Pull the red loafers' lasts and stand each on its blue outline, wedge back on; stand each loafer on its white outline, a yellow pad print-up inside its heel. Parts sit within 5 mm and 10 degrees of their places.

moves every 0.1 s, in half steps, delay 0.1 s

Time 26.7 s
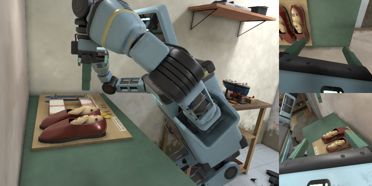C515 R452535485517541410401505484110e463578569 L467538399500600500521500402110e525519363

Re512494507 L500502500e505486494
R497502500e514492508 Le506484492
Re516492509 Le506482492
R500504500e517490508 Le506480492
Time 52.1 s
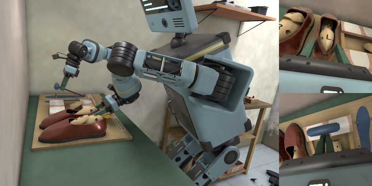C515 R413572492467593485462502592005e466530570 L454591468419547464460500592060e490520426

R548462411491502516500
R546462412492500517500
R544464418492500517500
R546466417490502517500
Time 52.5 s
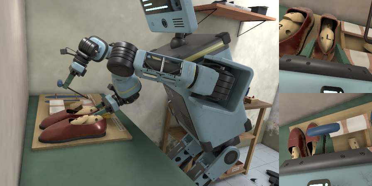C515 R423564474456587479462503592005e464526561 L454591468419547464460500592060e490520426

R548468413490502517500
R548472411491502518500e497478428
R547480415492502517500
R541502426494500515500
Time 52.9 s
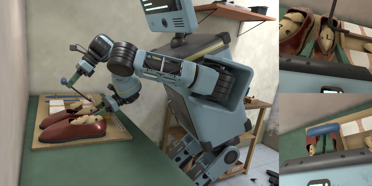C515 R434557455444579474463505593005e463522548 L454591468419547464460500592060e490520426

R533526440493500512500
R522536461496500509500
R513534477
R504522491499500502500
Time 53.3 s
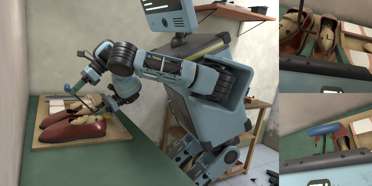C515 R440562444438573472463505593005e463524537 L454591468419547464460500592060e490520426

hold
R500500500
hold
hold
R498500503
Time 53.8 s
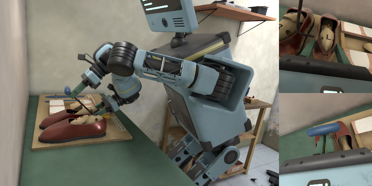C515 R441564443438573471463505593005e464526536 L454591468419547464460500592060e490520426

R495500506500502500500
R496502509501502498500
R496502509501502498500
R494502511
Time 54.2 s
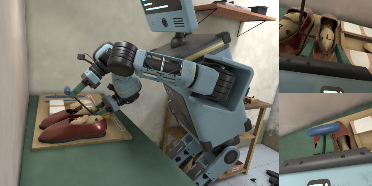C515 R440564445438573472464505593005e463526536 L454591468419547464460500592060e490520426

R496502512
R496500512
R496500509
R496500509
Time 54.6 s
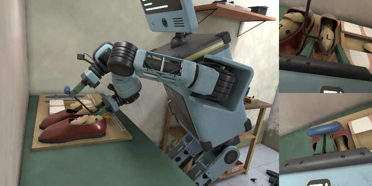C515 R439565447438574472465505593005e463526539 L454591468419547464460500592060e490520426

R496500509
R494500511
R494500511
R494500511
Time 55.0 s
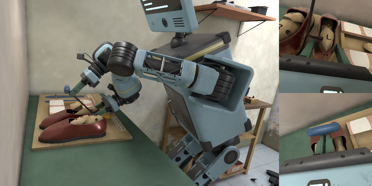C515 R438565450438573472465505593005e463526542 L454591468419547464460500592060e490520426

R496500509
R496500509e500492510
R494500511
R494500511
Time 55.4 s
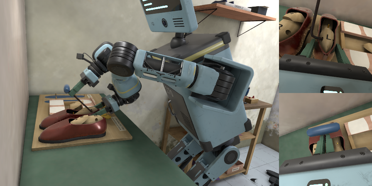C515 R437565451438573472465505593005e463526543 L454591468419547464460500592060e490520426

R496500509
R496500509
R496500509
R496500509
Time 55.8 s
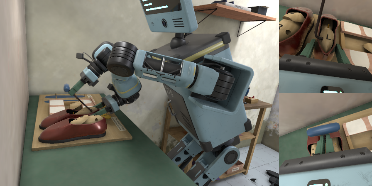C515 R436565453438573472465505593005e463525545 L454591468419547464460500592060e490520426

R497500508
hold
R499500502
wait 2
R505496504
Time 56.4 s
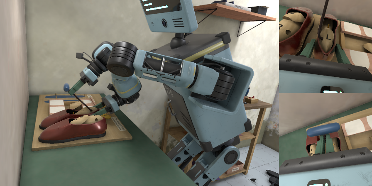C515 R436565455438574472465505593005e463526547 L454591468419547464460500592060e490520426

R511488506
R523478510498500499500
R532470514500498497500
R540468517500496497500
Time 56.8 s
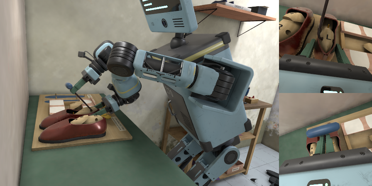C515 R438562456438573472464506593005e463524548 L454591468419547464460500592060e490520426

R542470517
R542472517500498500500
R541472516500496500500
R530470513e504474511
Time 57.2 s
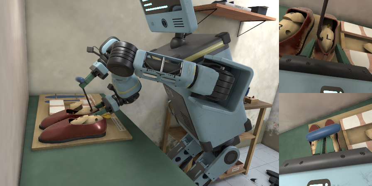C515 R447557460439573470463507593006e464522551 L453591468419547464460500591060e490520426

R517466508500498500500
R508460503
R504452501500500500500
R503460500500500500500
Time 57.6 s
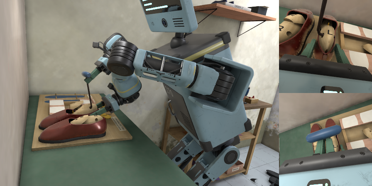C515 R451550462439572468461507592005e464517553 L453590468419546464459500591057e490519426

R503454500500500500500
R504448501499500502500 L498512499501502496493
R506444502499500502500
R506438505498500503500
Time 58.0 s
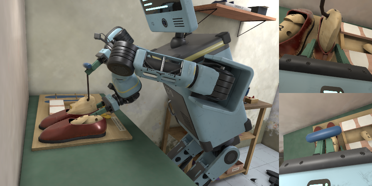C515 R451541461437570468461507592005e465513553 L454590468419546464460500592057e490519426

R505436504498500506500 L498510499500500497504
R506426505497500508500e516454499
R509420504497500508500
R509420504497500508500
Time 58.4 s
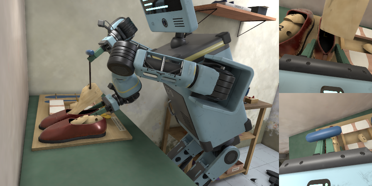C515 R453526462434568467461507592005e467505553 L454590468419546464460500592057e490519426

R509422504497500508500
R508424503497500508500
R508428503497500508500
R506446502
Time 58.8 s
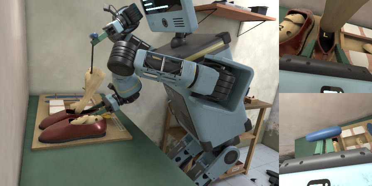C515 R455509463431563465460507591005e471497553 L454590468419546464460500591057e490519426

R503466502498500503500
R502484501
hold
R497500500
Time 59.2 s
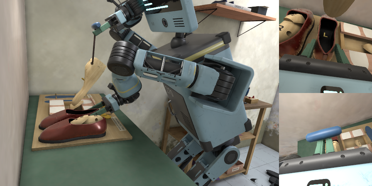C515 R457501464429561464460508591005e472493553 L454590468419546464460500591057e490519426

hold
R497500500
hold
hold
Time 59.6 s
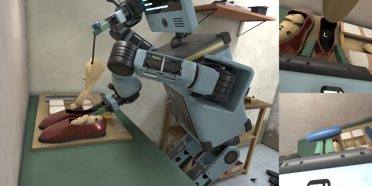C515 R456501464429561464460508591005e472493553 L454590468419546464460500591057e490519426

hold
hold
hold
hold
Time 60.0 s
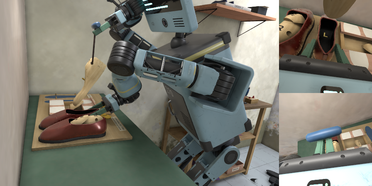C515 R456501464429561464460508591005e472493553 L454590468419546464460500591057e490519426

hold
hold
L498500499500500500500
hold
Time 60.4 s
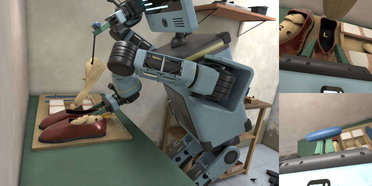C515 R456501464429561464460508591005e472493553 L454590468419546464460500591057e490519426

hold
L500502500
L500500500
hold
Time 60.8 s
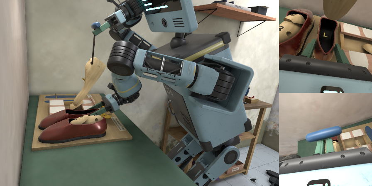C515 R456501464429561464460508591005e472493553 L453590468419546464460500592057e490519426

hold
hold
hold
R492500507 L500500500500500500521
R482502517
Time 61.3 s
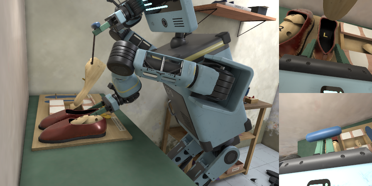C515 R456501464429561464460508591005e472493553 L453590468419546464460500592057e490519426

R469506531
R458508546
R441510561
R429514574502500501500
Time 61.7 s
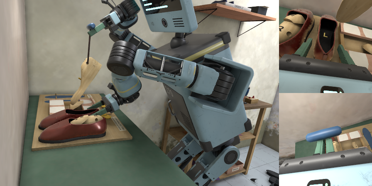C515 R448503471429561464460508591005e472497560 L453590468419546464460500592078e490519426

R422516579
R421516581
R420516582e517536570
R419516584
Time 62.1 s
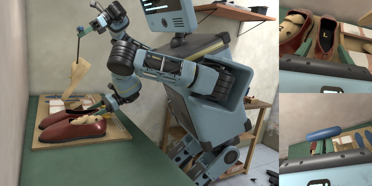C515 R432506488429561464460507591005e472506575 L453590468419546464460500592078e490519426

R418516586
R418516586
R420516582500500500500
R422518579
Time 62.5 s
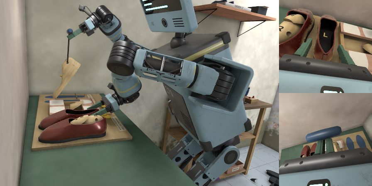C515 R411510508429561464460507591005e477515589 L453590468419546464460500592078e490519426

R422520579
R425522579
R438522566e511514518
R450522553
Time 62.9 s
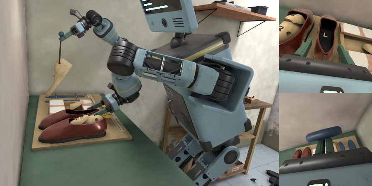C515 R397514523429561464460508591005e479519593 L453590468419546464460500592078e490519426

R467514533
R479510521
R490502510
hold
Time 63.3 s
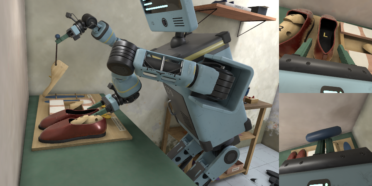C515 R390518529429561464460508591005e480521595 L453590468419546464460500591078e490519426

hold
R503498500500498500500
hold
R502500501 L504502501
R502506501 L512504504501500496500
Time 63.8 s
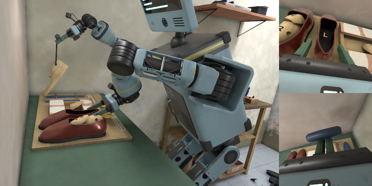C515 R390518529430561463459508591005e480521595 L453590468419546464460500591078e490519426

R506512502500502500500 L523494510
R509520504499504502500 L530476513
R511524506499504502500 L532458507504502495500
R511528506 L526448489507500488500
